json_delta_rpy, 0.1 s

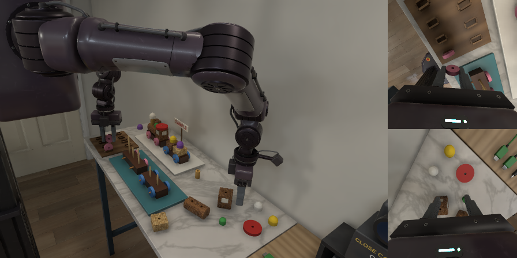R 500 -332 87, 0 -1 -100, -73 -69 0, 57. L 276 222 85, 0 0 -100, 86 -52 0, 31. Base. Camera 10 -756 604, 53 73 -43, 82 -57 4

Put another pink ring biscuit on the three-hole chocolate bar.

{"left": {"position": {"x": -0.4, "y": -16.1, "z": -0.7}, "rotation": {"roll": 0.0, "pitch": 0.0, "yaw": -4.3}, "grip": 0.26}}
